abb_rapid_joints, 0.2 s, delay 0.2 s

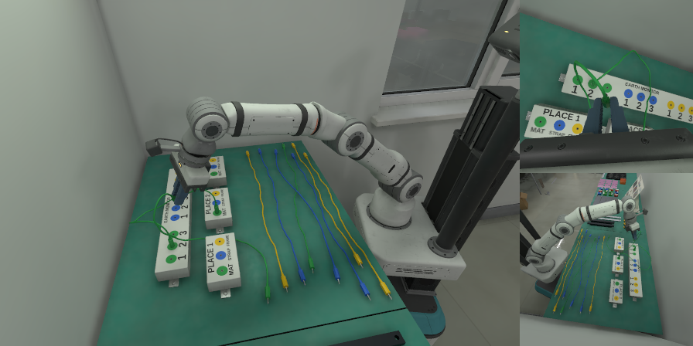R joints -30 44 34 -11 79 -8, 724 341 992, 43 3 -90, 56 -79 24, 11. Torso joints 247. Base. Camera 471 822 1424, 9 -81 -59, -99 -10 -1
MoveAbsJ [-30.4,43.7,34.4,-11.1,78.8,-7.6], vmax, fine, tool0;
g_MoveTo 11.0;
Set_torso [247.2];
Set_base [0.0,0.0,0.0];

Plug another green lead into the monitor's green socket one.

MoveAbsJ [-33.9,42.2,49.3,-13.3,56.0,12.6], vmax, fine, tool0;
g_MoveTo 0.0;
